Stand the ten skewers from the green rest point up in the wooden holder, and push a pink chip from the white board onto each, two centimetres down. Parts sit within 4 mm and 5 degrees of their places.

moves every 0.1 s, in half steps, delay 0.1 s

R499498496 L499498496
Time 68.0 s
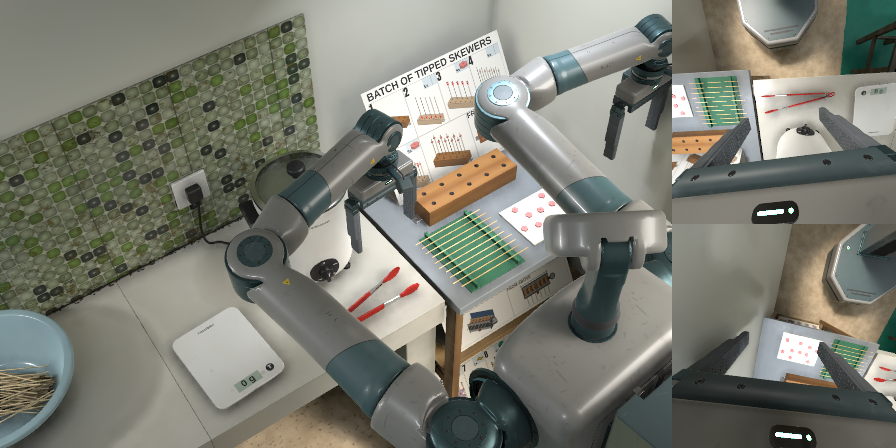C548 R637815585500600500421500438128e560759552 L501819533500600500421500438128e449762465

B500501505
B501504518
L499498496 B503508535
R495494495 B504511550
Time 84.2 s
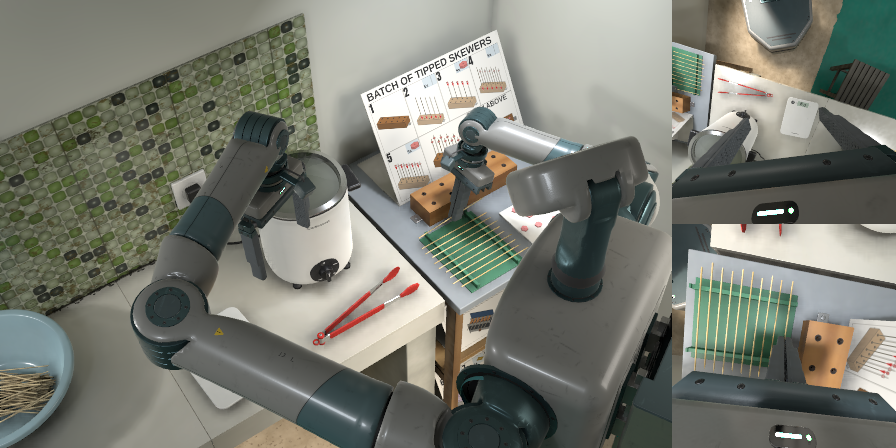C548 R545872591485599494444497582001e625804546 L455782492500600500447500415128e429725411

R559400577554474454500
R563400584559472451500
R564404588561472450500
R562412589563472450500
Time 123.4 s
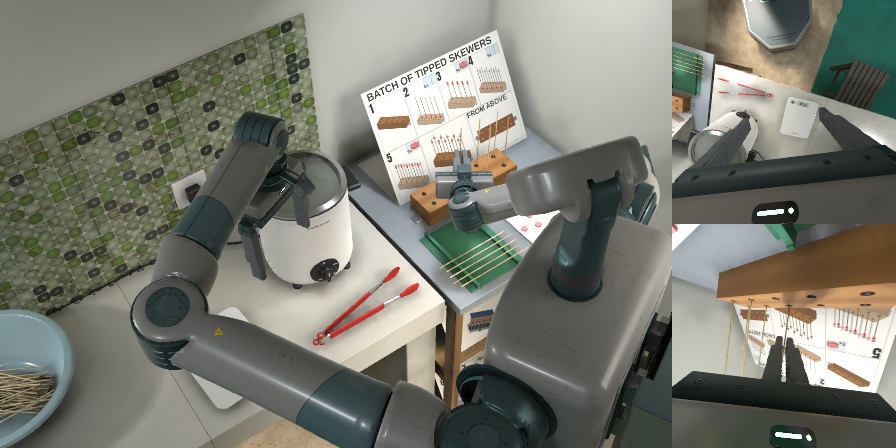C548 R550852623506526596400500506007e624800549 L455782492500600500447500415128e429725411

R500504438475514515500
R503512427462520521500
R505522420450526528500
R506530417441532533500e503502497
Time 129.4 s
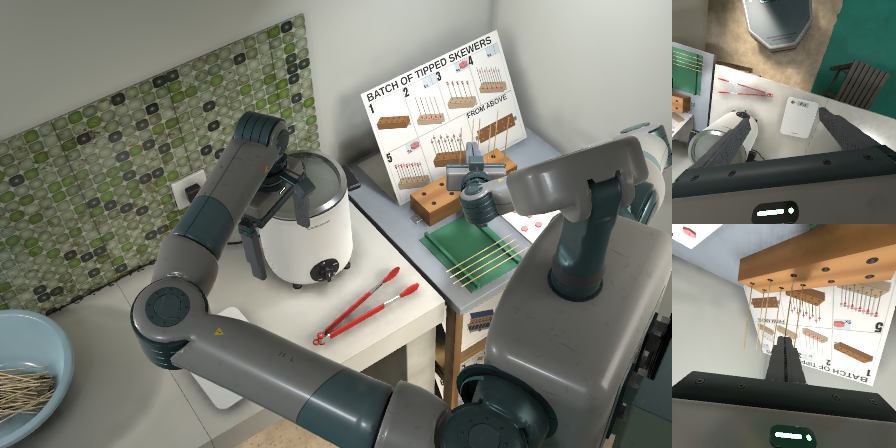C548 R556839616506526596400500506001e631791552 L455782492500600500447500415128e429725411

R501498498
hold
hold
R501502498
R499508498
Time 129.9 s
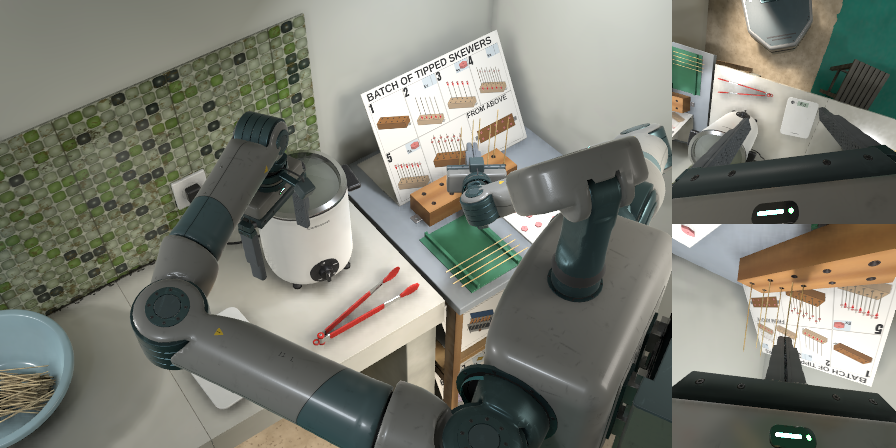C548 R556840616506526596400500506001e631791551 L455782492500600500447500415128e429725411

R499516498
R499520498
R501528498
R501536498
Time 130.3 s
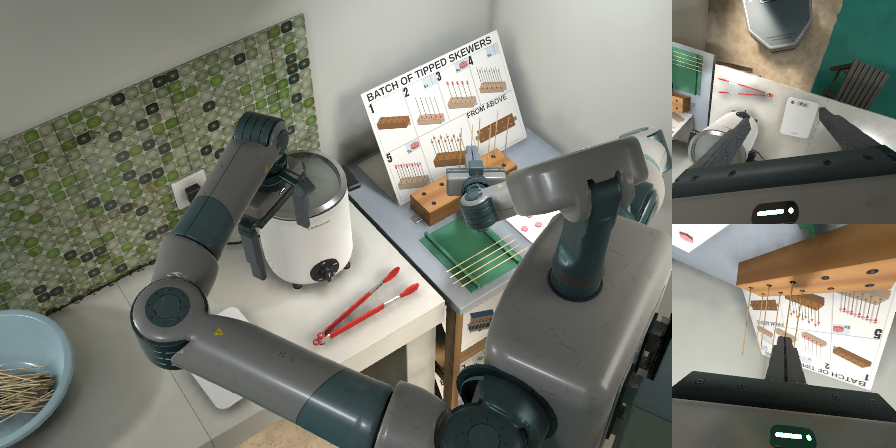C548 R556843616506526596400500506002e631793551 L455782492500600500447500415128e429725411

R501540498e487522491
R501540498
R501530496
R501520496
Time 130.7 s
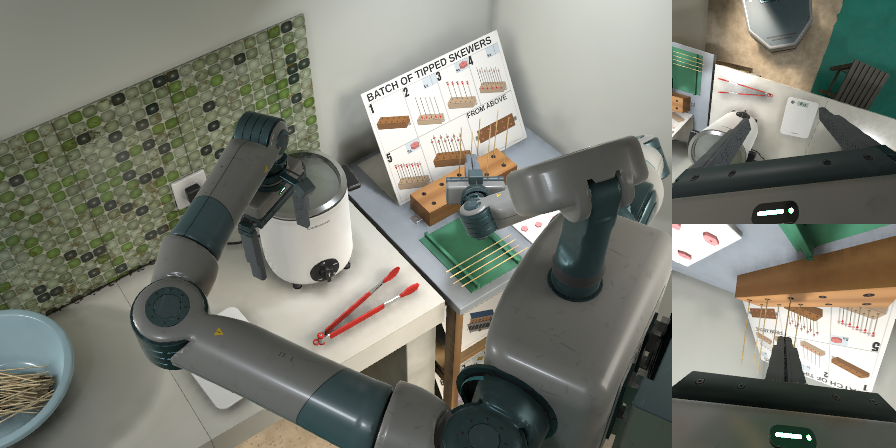C548 R556850616506526596400500506002e629797549 L455782492500600500447500415128e429725411

hold
hold
hold
R501498498500500500510
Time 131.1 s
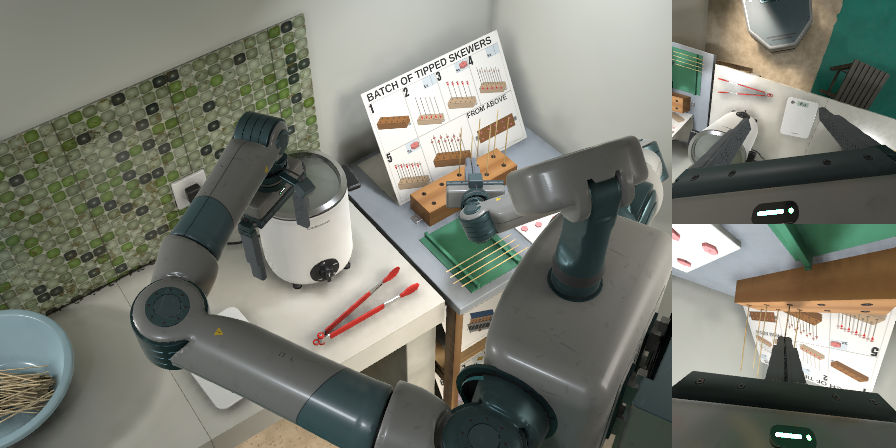C548 R556852616506526597400500506001e629798548 L455782492500600500447500415128e429725411

R501498498500500500507
hold
hold
hold
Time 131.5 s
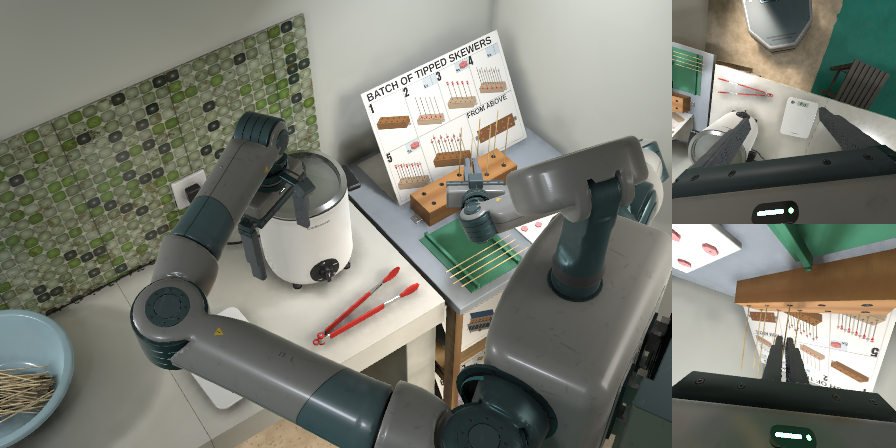C548 R556852616506526597400500506007e629798548 L455782492500600500447500415128e429725411

hold
R499494490
R499494482498500501500
R499494467493504504500
R500496454488508508500
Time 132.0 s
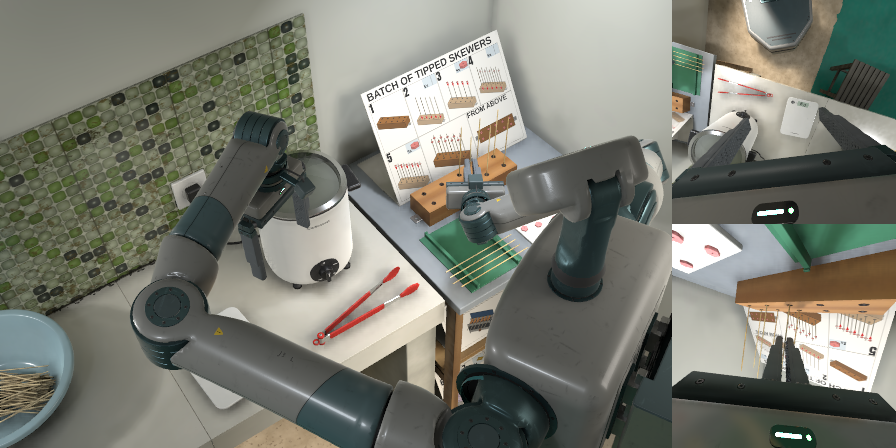C548 R556852614505526596400500506007e629798548 L455782492500600500447500415128e429725411

R501504442475514515500
R502512433463520523500e499506496
R503522429450526530500e500500500
R505528426441532535500
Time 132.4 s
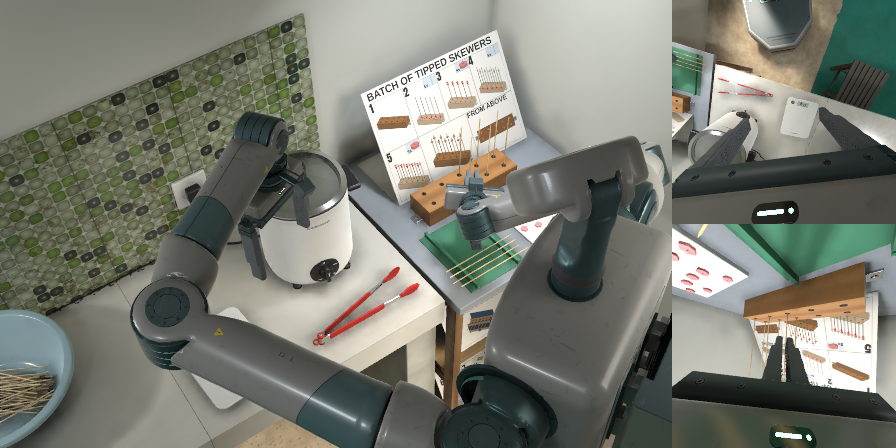C548 R556854604510543590402492515007e630799547 L455782492500600500447500415128e429725411

R505534426435534536500
R505536426434534539500
R505536426434534539500
R505536426434536539500e528492490
